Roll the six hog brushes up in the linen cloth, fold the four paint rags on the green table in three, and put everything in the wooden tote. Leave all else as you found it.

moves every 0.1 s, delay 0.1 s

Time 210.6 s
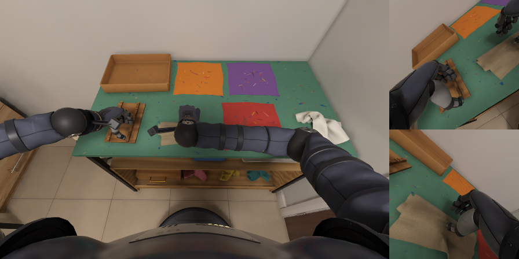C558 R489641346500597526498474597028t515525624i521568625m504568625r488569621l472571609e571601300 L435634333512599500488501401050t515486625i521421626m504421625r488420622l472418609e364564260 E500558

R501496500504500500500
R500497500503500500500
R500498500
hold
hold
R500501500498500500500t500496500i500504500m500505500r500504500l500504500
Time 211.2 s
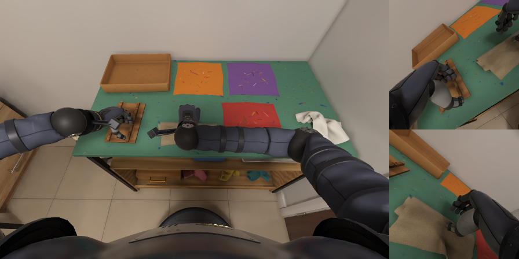C558 R489640346500595531498469595028t515525624i521568625m504568625r488569621l472571609e571601300 L435634333512599500488501401050t515486625i521421626m504421625r488420622l472418609e364564260 E500558

R500501500496500500500t500487500i500512500m500513500r500512500l501510500
R500501500495500500500t500479500i500520500m500519500r500519500l500517500e500496503
R500502500495500500500t500479500i500521500m500517501r500517501l500518498
R500502500495500500500m500514500r500514500
R500502501495500500500
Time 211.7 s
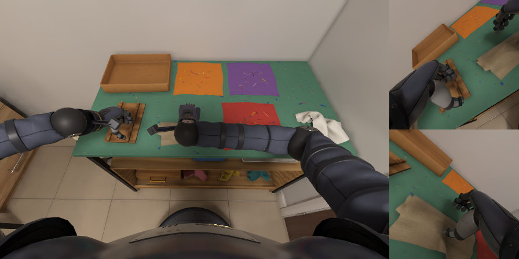C558 R489641346500597524498476597064t515507625i521587626m504586625r488586622l472588609e571600301 L435634333512599500488501401050t515486625i521421626m504421625r488420622l472418609e364564260 E500558

R500502501495500500500
R500502500495500500500
R500502500495500500500
R500502500495500500500
R500502500495500500500
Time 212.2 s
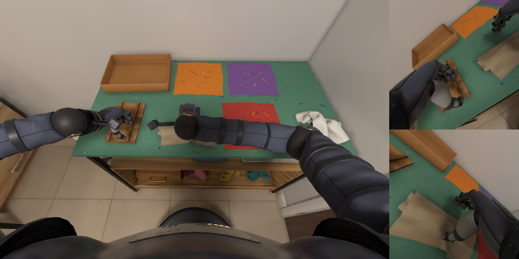C558 R489642345500599515498485599078t515500624i521593626m504593625r488594622l472593608e570600301 L435634333512599500488501401050t515486625i521421626m504421625r488420622l472418609e364564260 E500558

R500503500495500500500
R500503500495500500500
R500503500495500500500
R501503500495500500500
R501503501495500500500
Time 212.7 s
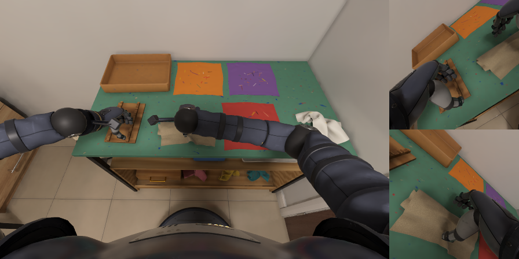C558 R489644345500600505498495600078t515500624i521593626m504594625r488594622l472593607e569600302 L435634333512599500488501401050t515486625i521421626m504421625r488420622l472418609e364564260 E500558

hold
hold
hold
R500504499
R500508500499500500500
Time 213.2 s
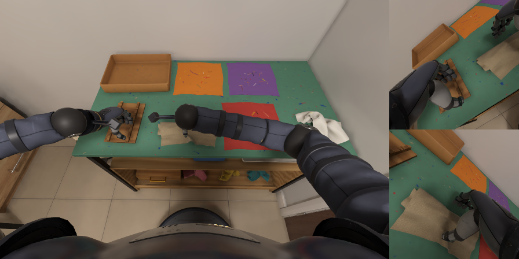C558 R489645345500600500498500600078t515500624i521593626m504594625r488594622l472593607e569600302 L435634333512599500488501401050t515486625i521421626m504421625r488420622l472418609e364564260 E500558

R500511500e500501499
R500512500e500501499
R501512500
R500511500499500500500
R500508500
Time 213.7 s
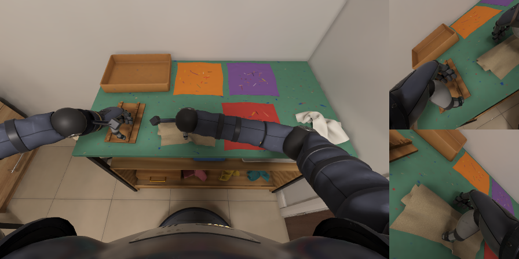C558 R489650345500600499498501600078t515500624i521593626m504594625r488594622l472593607e569601301 L435634333512599500488501401050t515486625i521421626m504421625r488420622l472418609e364564260 E500558

R500506499
hold
R500501500
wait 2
Rt500505500i500496500m501495500r500496500l500493502
R500500499r500495500l500490502
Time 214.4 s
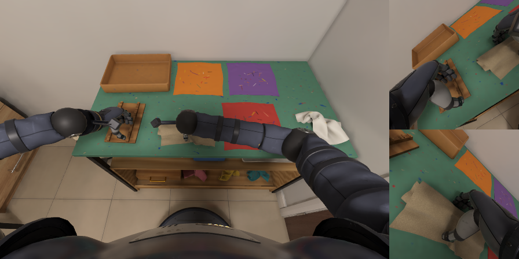C558 R489653345500600499498501600078t515500624i521593626m504594625r488594622l472593607e568602300 L435634333512599500488501401050t515486625i521421626m504421625r488420622l472418609e364564260 E500558

Rt500505500i500496500m500495500
R500500498t500505500i500496500m500495500r500495500l500495500
Rt500505500i500496500m500495500r500495500l500496500
Rt500505500i500495500m500495500r500495500l500496500
R501500499t500505500i500495500m500495500r500495500l500495500
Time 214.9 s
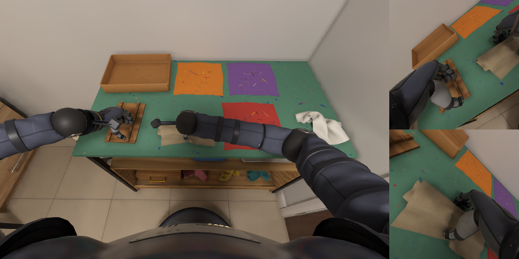C558 R489653344500600499498501600065t515507624i521587626m504587625r488586622l472582609e569602300 L435634333512599500488501401050t515486625i521421626m504421625r488420622l472418609e364564260 E500558

Rt500505500i500495500m500495500r500495500l500496500
R500500499t500504500i500495500m500495500r500495500l500496500
R500500498t500504500i500495500m500495500r500495500l500496500
Rt500504500i500495500m500495500r500495500l500496500
Rt500504500i500495500m500495500r500495500l500495500
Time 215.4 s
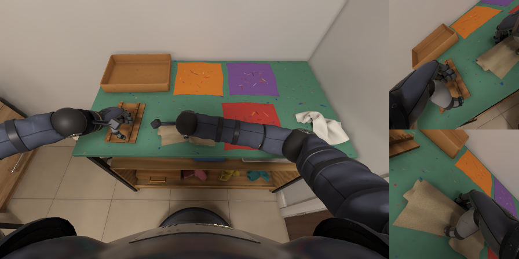C558 R489653344500600498498502600053t515513624i521581626m504581625r488580622l472576609e569602300 L435634333512599500488501401050t515486625i521421626m504421625r488420622l472418609e364564260 E500558

R500501499t500504500i500495500m500495500r500495500l500495500
R500501498t500504500i500495500m500495500r500495500l500495500
Rt500505500i500494500m500495500r500495500l500495500
R500501498i500494500m500495500r500495500l500495500
Rt500505500i500494500m500494500r500494500l500494500
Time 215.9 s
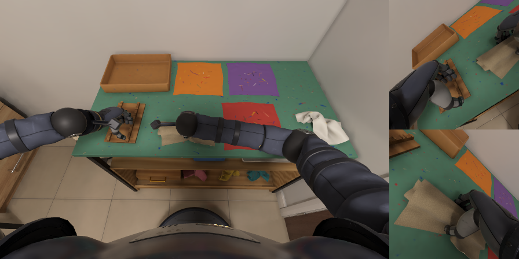C558 R489653343500600499498501600044t515517625i521576626m504575626r488572622l472568609e569602300 L435634333512599500488501401050t515486625i521421626m504421625r488420622l472418609e364564260 E500558

Rt500501500i500493500m500494500r500494500l500494500
Rt500505499i500496499m500498499r500498499l500504500
Rt500513498i500493498m500497498r500497499
Rt500519497i499490498m500496498r500496499
Rt500519497m500495499r500497499
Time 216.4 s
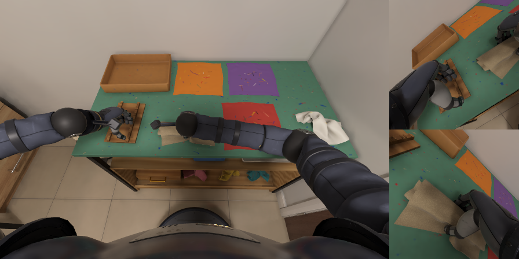C558 R489653343500600499498501600042t516516625i521574626m504572626r487570622l472566610e569602300 L435634333512599500488501401050t515486625i521421626m504421625r488420622l472418609e364564260 E500558

hold
Ri500490498
Rl501499500
Rr500498500
hold
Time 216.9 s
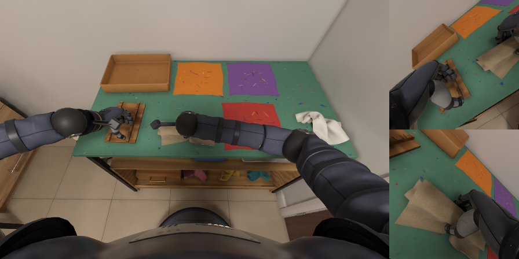C558 R489653343500600498498502600039t516518624i521573626m504572626r487569622l472568609e569602300 L435634333512599500488501401050t515486625i521421626m504421625r488420622l472418609e364564260 E500558

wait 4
R500501500
hold
R500500500
Rr501497499
R501500500
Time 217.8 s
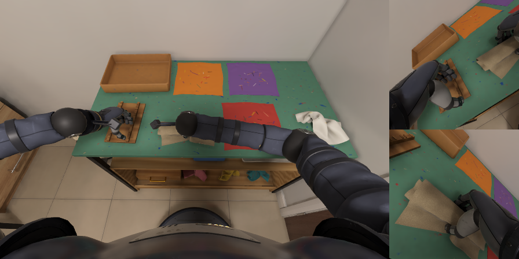C558 R489653343500600498498502600038t516519624i521573626m504572626r487569622l473567609e569602300 L435634333512599500488501401050t515486625i521421626m504421625r488420622l472418609e364564260 E500558

R501501500t500511498i500493499
Rt500506499i500495499r500499500l500499500
R501504500t500505499
hold
hold
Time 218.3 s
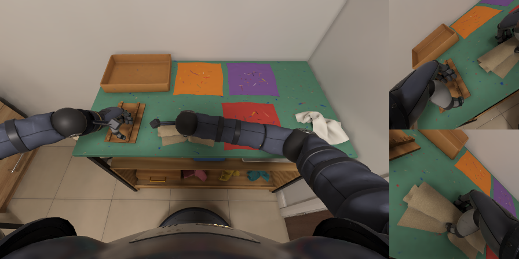C558 R489651343500600498498502600032t515523624i521570625m504569625r488567621l473567609e569602300 L435634333512599500488501401050t515486625i521421626m504421625r488420622l472418609e364564260 E500558

R501503500
hold
hold
R501501501501500500500
R501500501502500500500
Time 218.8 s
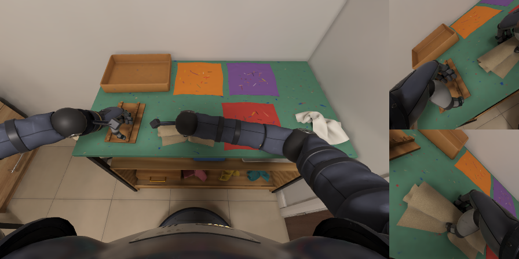C558 R489651343500600498498502600031t515524624i521570625m504569625r488567621l473567609e569602300 L435634333512599500488501401050t515486625i521421626m504421625r488420622l472418609e364564260 E500558

R501498501503500500500
R501495501504500500500
R500494501505500500500i500496500l500499500
R500493501506500500500t500504500m500499500
R500493501506500500500t500504500i500497500m500498500r500499500
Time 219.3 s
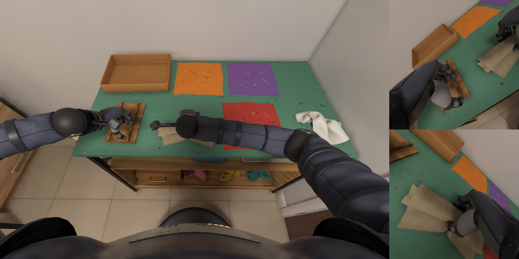C558 R489649343500600504498496600025t515527623i521567625m504568625r488567621l473566609e570602300 L435634333512599500488501401050t515486625i521421626m504421625r488420622l472418609e364564260 E500558

R500493500506500500500t500506499i500497499m500498500l500499500
R500494500506500500500t500507499i500496499m500497500l500498500
R500496500505500500500t501507498i500496499m500497499r500499500l500497500e501498502
R500497500504500500500t501506499i500496500m500497500
R500497501504500500500t501506498i500496499m500497499r500499500l500498500
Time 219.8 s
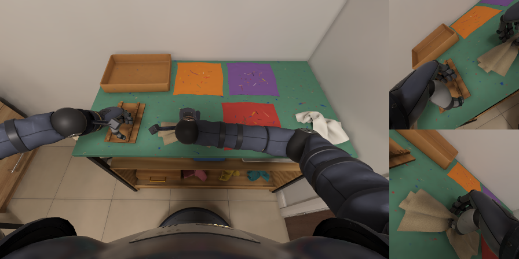C558 R489646344500599516498484599012t516536622i521561624m504564624r488566621l473563609e570602300 L435634333512599500488501401050t515486625i521421626m504421625r488420622l472418609e364564260 E500558

R500498500503500500500i500496500m500497500r500499500l500498500
R500498500502500500500t500504499i500496499m500497499r500499500l500497500
Rr500499500
R500500500501500500500t500503500m500498500r500499500l500498500
R500500500i500498500r500499500
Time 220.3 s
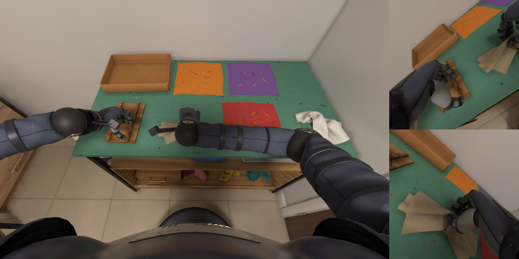C558 R489645345500598520498480598002t516541621i521557623m504560623r488565621l472560609e571602300 L435633333512599500488501401050t515486625i521421626m504421625r488420622l472418609e364564260 E500558

Rm500498501r500499500l500499500
Rt500503500i500497500m500498500r500499500l500498500
Rt500503499i499496499m500498500
Rt500504499m500497499r500499500l500498500
Rt500505499i499495499l500498500
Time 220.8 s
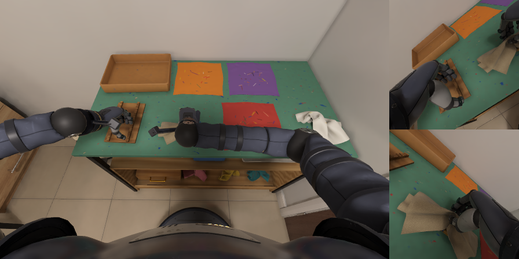C558 R489645345500598521498479598000t516542621i521557624m504558624r488563621l472558609e571602300 L435633333512599500488501401050t515486625i521421626m504421625r488420622l472418609e364564260 E500558

Rr500499500
hold
R500500500501500500500t500506498i500494498m500497500r500499500l500498500
R500499500503500500500i500493498
R500498499505500500500r500499500
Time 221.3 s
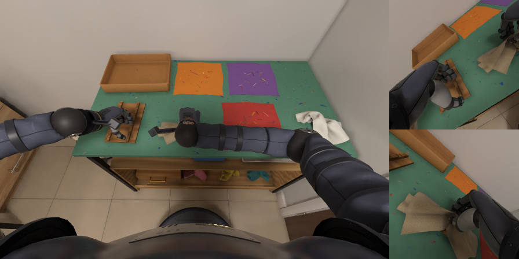C558 R489645345500598522498478598000t516542622i520557625m504556624r488562621l472555609e571602300 L435633333512599500488501401050t515486625i521421626m504421625r488420622l472418609e364564260 E500558

R500498500507500500500t501507498l500499500
R500498500508500500500i500493497m500497499r500499500l500499500
R500498500509500500500
R501498500509500500500t500508497i500492497r500499500l500499500
R501498500508500500500
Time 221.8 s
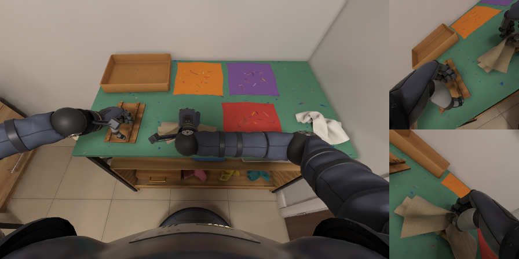C558 R489643345500593536498464593000t516542623i521557625m504555625r488561621l472553609e571603299 L435633333512599500488501401050t515486625i521421626m504421625r488420622l472418609e364564260 E500558

R500498499508500500500r500499500
R500498499507500500500e499500500
R500498500506500501500
R500498500505500500500r500499500
R500499500504500500500
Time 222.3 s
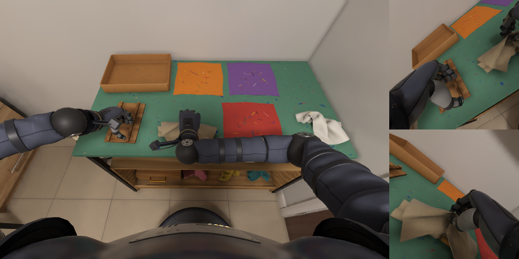C558 R489642346499588548498452588000t516542623i521556625m504554625r488560621l472553609e571604298 L435634333512599500488501401050t515486625i521421626m504421625r488420622l472418609e364564260 E500558

hold
Rr500499500
hold
hold
Rr500499500
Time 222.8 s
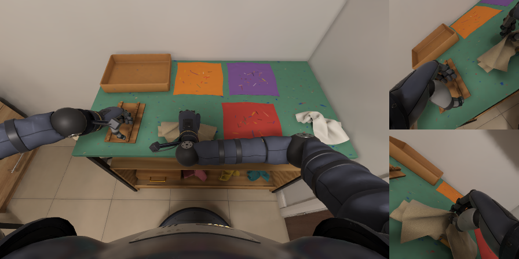C558 R489642346499586550498450586000t516542623i521556625m504554625r488558621l472553609e571604298 L435634333512599500488501401050t515486625i521421626m504421625r488420622l472418609e364564260 E500558

hold
hold
R500499502501500500500r500499500
R500498504502500500500
R500497506503500500500
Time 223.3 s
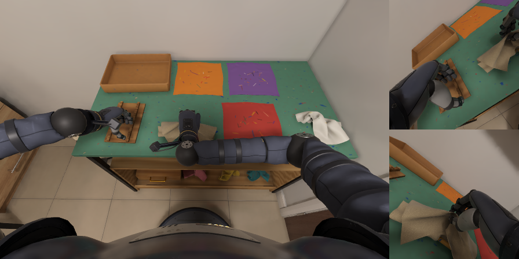C558 R489641346499586551498449586000t516542623i521556625m504554625r488557621l472553609e571604298 L435634333512599500488501401050t515486625i521421626m504421625r488420622l472418609e364564260 E500558

R500496507503500500500r500499500
R500495508503500500500
R500495508504500500500
R500496507503500500500r500499500
R500497505503500500500
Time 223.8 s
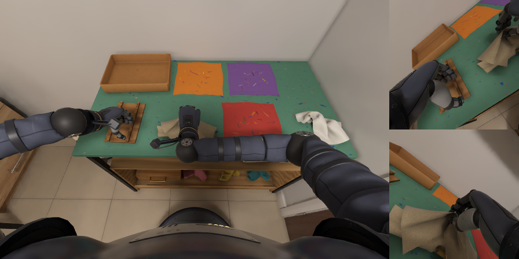C558 R489639351499583556498444583000t516542623i521556625m504554625r488556621l472553609e571603298 L435634333512599500488501401050t515486625i521421626m504421625r488420622l472418609e364564260 E500558

R500497504
R500498503502500500500r500499500
hold
R500500501
Rr500499500
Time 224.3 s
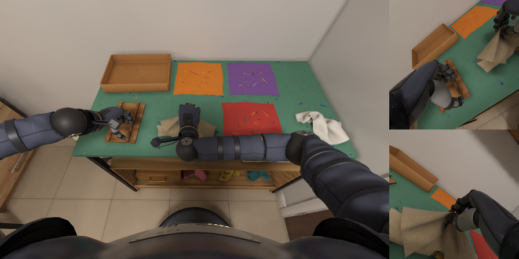C558 R489638352499581559498441581000t516542623i521556625m504554625r488555621l472553609e570603299 L435634333512599500488501401050t515486625i521421626m504421625r488420622l472418609e364564260 E500558

hold
hold
Rr500499500
hold
R500499498498500500500e500497502
R500499495495500500500r500499500e501496503
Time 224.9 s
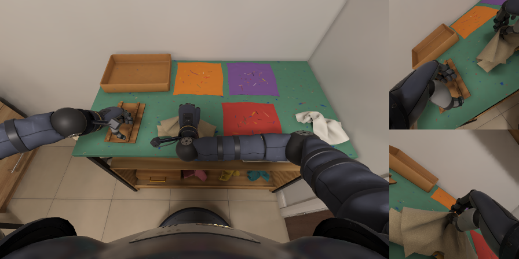C558 R489638353499581559498441581000t516542623i521556625m504554625r488554621l472553609e570603299 L435634333512599500488501401050t515486625i521421626m504421625r488420622l472418609e364564260 E500558

R500500494492500500500
R500500493489500500500
R501500492488500500500r500499500
R501501492488500500500
R500502493488500500500
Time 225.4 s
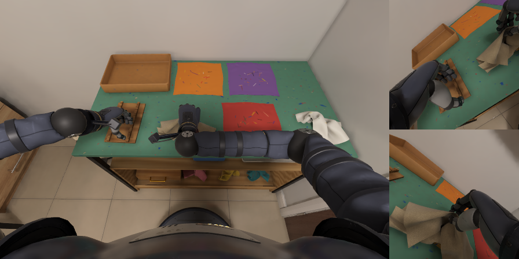C558 R489639348499590543498457590000t516542623i521556625m504554625r488552621l472553609e571602300 L435634333512599500488501401050t515486625i521421626m504421625r488420622l472418609e364564260 E500558

R500502494488500500500r500499500
R500502494487500500500e499496503
R500503494487500500500e499495504
R500504495488500500500
R500504496488500499500r500499500
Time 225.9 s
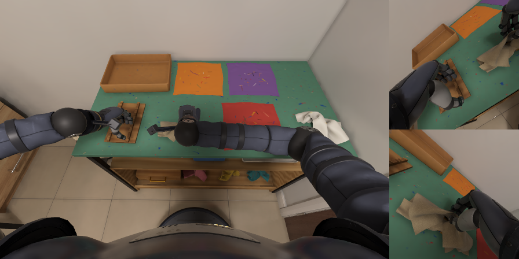C558 R489640344499597523498477597000t516542623i521556625m504554625r488551621l472553609e571601301 L435634333512599500488501401050t515486625i521421626m504421625r488420622l472418609e364564260 E500558

R500505496487500499500
R500505497487500500500
R500505497488500500500
R500505497489500500500r500499500
R501505498491500500500
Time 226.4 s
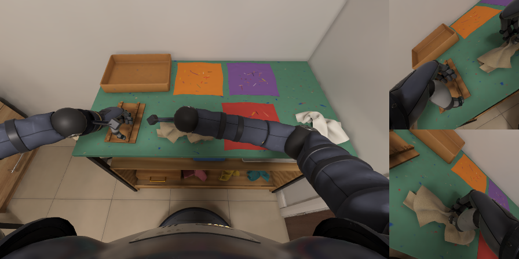C558 R489644341500600497498503600000t516542623i521556625m504554625r488550621l472553609e569600301 L435634333512599500488501401050t515486625i521421626m504421625r488420622l472418609e364564260 E500558

R501505499492500500500
R500504499493500500500
R500503499494500500500r500499499
R500501499496500500500
hold
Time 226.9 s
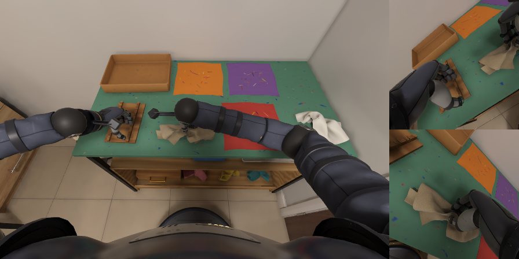C558 R489646340500599483498517599000t515542623i521556625m504554624r488549621l472553609e568600302 L435634333512599500488501401050t515486625i521421626m504421625r488420622l472418609e364564260 E500558

hold
Rr500501500
hold
hold
hold
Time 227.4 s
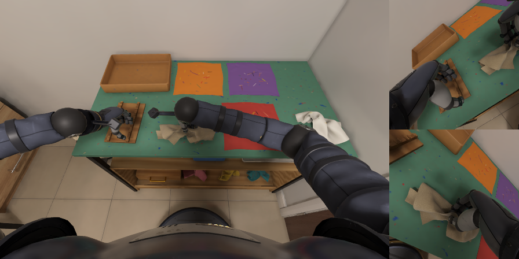C558 R489646340500598482498518598000t515542623i521556625m504554624r488549620l472553609e568600302 L435634333512599500488501401050t515486625i521421626m504421625r488420622l472418609e364564260 E500558

hold
R500501499t501505498i499496499m501500500r500504501l500502500
Rt500493501i500506501m500509501r500509501l499507501
R500500498t500481502i500516501m500512501r499520501l500520500
R500500497t500478502i500518501m500517501r500522501l500520500
